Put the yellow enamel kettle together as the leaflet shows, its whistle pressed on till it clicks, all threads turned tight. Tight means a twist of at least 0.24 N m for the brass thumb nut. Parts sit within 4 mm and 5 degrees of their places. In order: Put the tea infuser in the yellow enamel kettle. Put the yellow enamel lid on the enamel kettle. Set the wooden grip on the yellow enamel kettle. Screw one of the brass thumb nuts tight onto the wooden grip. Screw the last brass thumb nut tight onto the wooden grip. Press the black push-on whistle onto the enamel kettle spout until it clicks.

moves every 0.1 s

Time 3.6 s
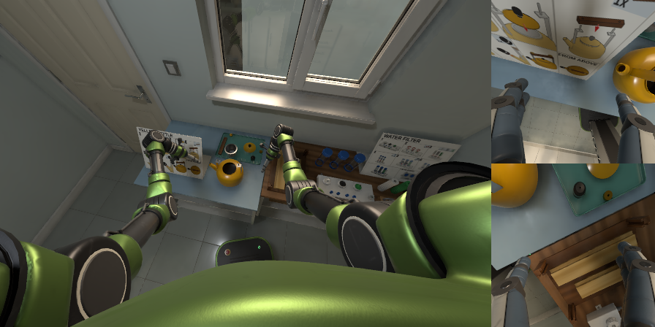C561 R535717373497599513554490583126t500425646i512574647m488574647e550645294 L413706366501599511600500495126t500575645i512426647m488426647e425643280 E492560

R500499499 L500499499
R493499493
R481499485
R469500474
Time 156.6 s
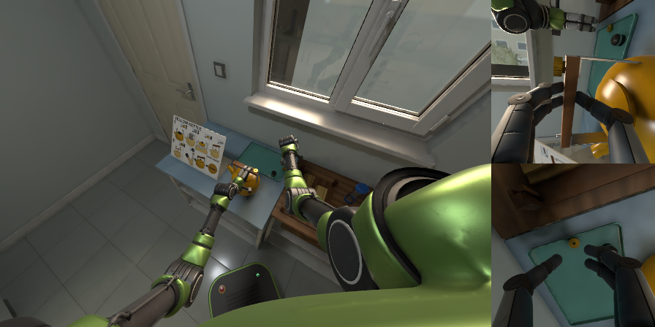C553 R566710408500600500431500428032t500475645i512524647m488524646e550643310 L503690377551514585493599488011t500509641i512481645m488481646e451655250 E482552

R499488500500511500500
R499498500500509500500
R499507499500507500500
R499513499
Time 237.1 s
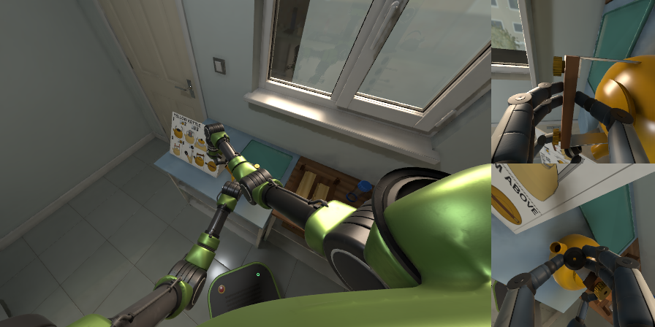C553 R473686394540589522576454547024t500480644i512521646m488521646e510627317 L505685379536514592495599487011t500508640i512480646m488480646e453655250 E482552

hold
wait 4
R500499500 L499508499
Re499504501 L499507499e501505502
Re499510501 Le501511502
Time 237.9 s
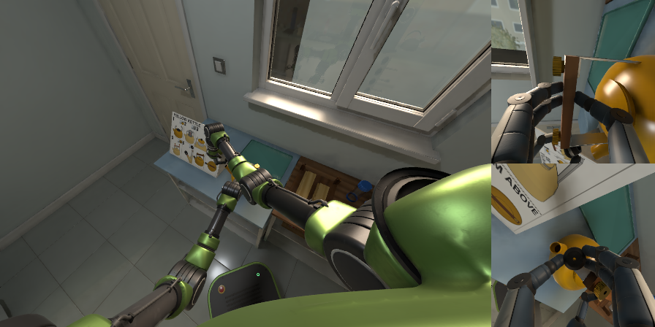C553 R473685394540589522576454547024t500480644i512521646m488521646e509626317 L505684379536514592495599487011t500508640i512480646m488480646e453655250 E482552

Re499515501 Le501516502
Re499517502 Le501518502
Re499517502 L499508500e501518503
Re499515502 Le501517503
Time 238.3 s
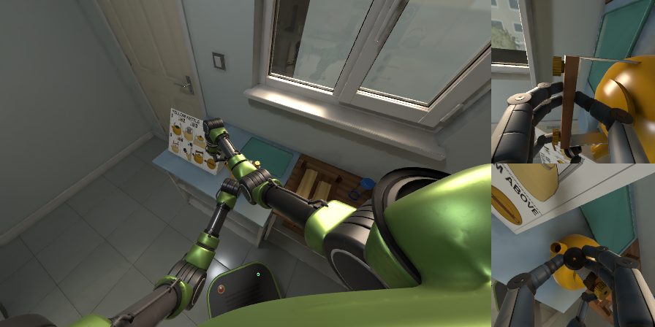C553 R473679394540589522576455547024t500480644i512521646m488521646e509626317 L505677379536514592495599487011t500508640i512480646m488480646e453654250 E482552

R501500500 Li500522492m500522493
Re499505502 Le501507502
hold
hold
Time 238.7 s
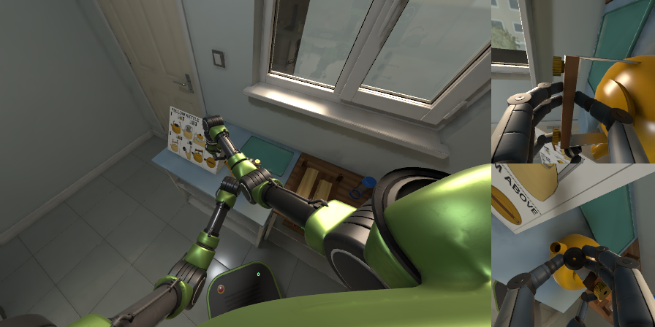C553 R473676394540589522576454547024t500480644i512521646m488521646e509626317 L505674379536514592495599487011t500508640i512480646m488480646e453655250 E482552

hold
R500500500 L500509499
hold
R499501500
R495505500498501499500
R488511501497502498500 L499509500
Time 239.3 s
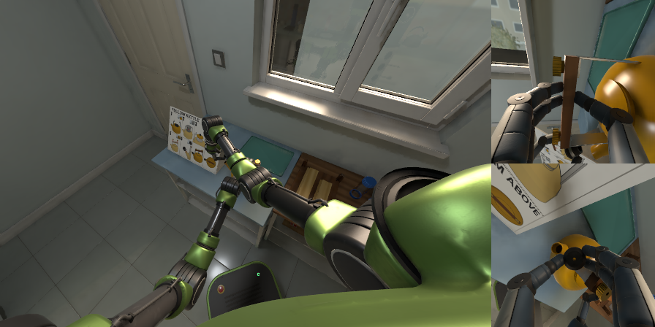C553 R472677394541589520576454547024t500480644i512521646m488521646e509626318 L505675379536514592495599487011t500508640i512480646m488479646e453655250 E482552

R483517501496503497500
R482520501495503497500
R487517500
R494512499497501500500
